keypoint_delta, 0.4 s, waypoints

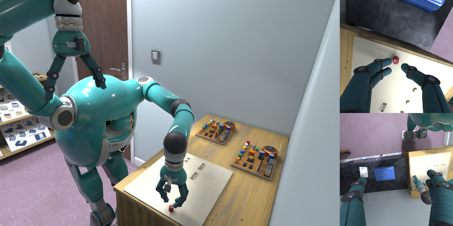R -241 176 542, 0 100 0, 61 0 79, 126, tips 0 -75 146, 12 74 147, -12 74 147. L 36 570 547, 0 100 0, -95 0 31, 19, tips 0 19 146, 12 -18 147, -12 -18 147. Base. Camera 624, 2 40 92, 100 -5 0

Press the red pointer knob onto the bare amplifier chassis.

L500526498501499501493500507t500500500i500500500m500500500
